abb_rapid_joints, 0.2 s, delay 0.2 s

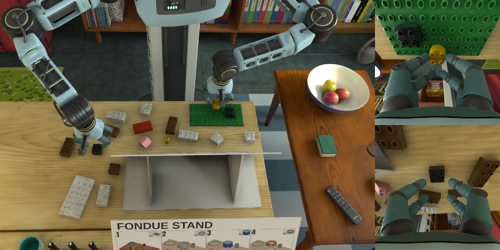R joints 59 73 -75 102 87 -86 135, 398 -358 50, -20 6 -98, -29 -96 0, 39, tips 18 -28 131, 19 28 131, -19 28 131, -19 -28 131. L joints 79 32 -103 118 -95 81 -16, 305 74 43, -21 5 -98, -21 -98 0, 27, tips 19 21 131, 19 -22 131, -19 -11 128, -19 11 128. Torso joints 655. Base. Camera 1024 -238 1001, -54 16 -83, 23 97 4
T_ROB_R: MoveAbsJ [59.3,72.8,-74.6,101.8,86.9,-86.4,134.8], vmax, fine, tool0;
T_ROB_R: g_MoveTo 39.3;
T_ROB_R: Set_thumb [18.4,-27.7,130.9];
T_ROB_R: Set_index [18.6,27.8,131.3];
T_ROB_R: Set_middle [-18.6,27.7,131.0];
T_ROB_R: Set_ring [-18.6,-27.6,131.0];
T_ROB_L: MoveAbsJ [79.3,32.3,-103.0,117.5,-95.3,81.2,-16.4], vmax, fine, tool0;
T_ROB_L: g_MoveTo 26.6;
T_ROB_L: Set_thumb [18.6,21.3,130.8];
T_ROB_L: Set_index [18.6,-21.6,131.4];
T_ROB_L: Set_middle [-18.6,-10.7,128.4];
T_ROB_L: Set_ring [-18.6,11.2,128.3];
Set_torso [654.7];
Set_base [0.0,0.0,0.0];

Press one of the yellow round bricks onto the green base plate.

T_ROB_R: g_MoveTo 39.7;
T_ROB_R: Set_index [18.6,27.7,131.4];
T_ROB_R: Set_middle [-18.6,27.6,131.2];
T_ROB_R: Set_ring [-18.6,-27.5,131.2];
T_ROB_L: MoveAbsJ [79.0,32.2,-103.2,117.4,-95.6,81.0,-16.4], vmax, fine, tool0;
T_ROB_L: g_MoveTo 10.1;
T_ROB_L: Set_thumb [18.6,-3.7,119.8];
T_ROB_L: Set_index [18.6,15.4,111.4];
T_ROB_L: Set_middle [-18.6,13.3,113.4];
T_ROB_L: Set_ring [-18.6,-13.8,113.3];
